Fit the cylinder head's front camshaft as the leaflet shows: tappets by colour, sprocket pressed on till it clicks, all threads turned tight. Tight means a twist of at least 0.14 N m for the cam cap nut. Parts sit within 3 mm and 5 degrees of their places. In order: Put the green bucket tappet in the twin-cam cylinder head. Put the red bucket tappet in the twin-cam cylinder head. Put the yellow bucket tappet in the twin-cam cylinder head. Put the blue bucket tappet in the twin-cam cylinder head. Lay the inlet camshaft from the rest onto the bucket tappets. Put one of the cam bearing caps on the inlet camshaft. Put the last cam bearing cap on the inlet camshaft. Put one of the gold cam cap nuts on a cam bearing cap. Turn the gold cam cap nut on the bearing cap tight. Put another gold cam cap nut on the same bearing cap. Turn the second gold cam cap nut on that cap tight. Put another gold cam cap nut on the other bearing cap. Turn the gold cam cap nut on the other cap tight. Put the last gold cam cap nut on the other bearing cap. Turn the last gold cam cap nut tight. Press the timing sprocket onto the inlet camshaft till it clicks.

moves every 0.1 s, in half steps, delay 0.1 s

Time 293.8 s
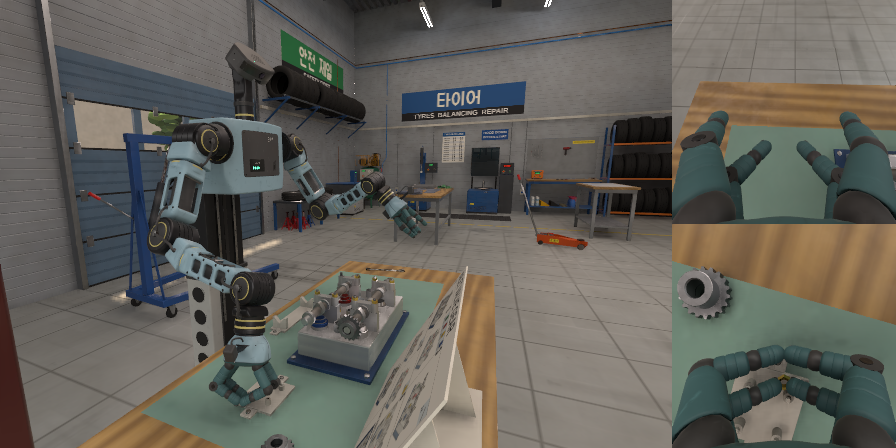C510 R455608390495594466401500514000t519493609i519507608m481510609r481490609e398541455 L569552532565571474461502408112t519566631i519434631m481478632r481523631e487540602

R526424530500426500500t500503498e447484487
R537426546500394500500t500499500i500500501m500498498r500502498e430472476
R542430556500374500500t500499500i500500501r500502498e430462465
R545434564500366500500e434452456
R545436570500362500500
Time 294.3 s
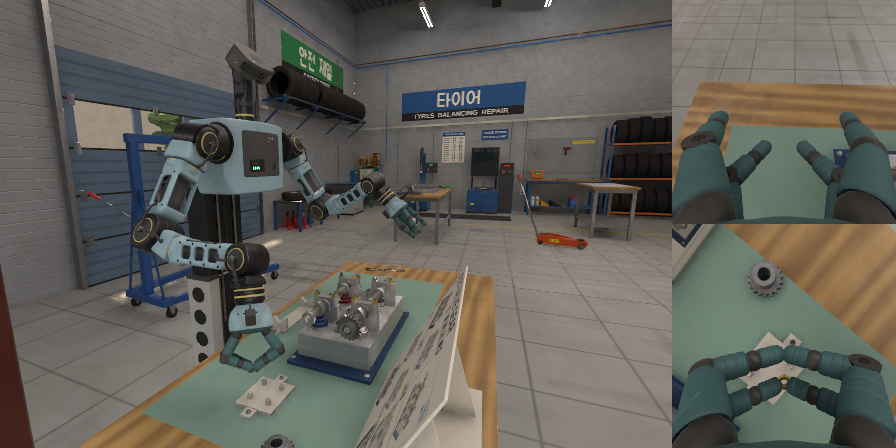C510 R461594396511594467406499465000t519493608i519507608m481510609r481490609e388538453 L569552532565571474461502408112t519566631i519434631m481478632r481523631e487540602

R541438573503362499500t500502499i500498498m500495497r500505497
R538440576503362499500t500503498i500496496m500493496r500507496
R535442579503362499500
R533446583503362499500t500500501i500501500m500498499r500502499
R528452585503362499500t500500501i500500501
